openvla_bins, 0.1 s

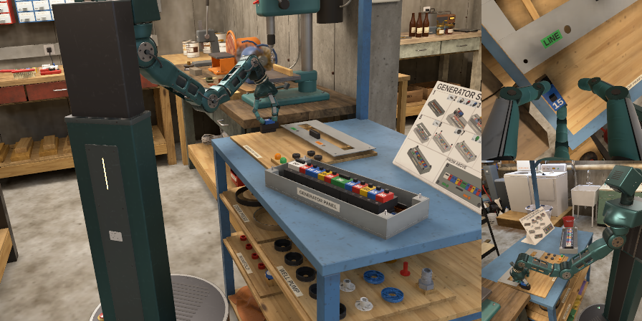R 122 -173 1952, 17 98 1, -67 13 -73, 50, tips 0 -30 153, 34 20 153, -27 16 153. Base. Camera 576, -6 -94 -34

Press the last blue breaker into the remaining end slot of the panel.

128 128 128 128 128 128 62 128 128 128 128 128 128 128 128 128 128 128 128
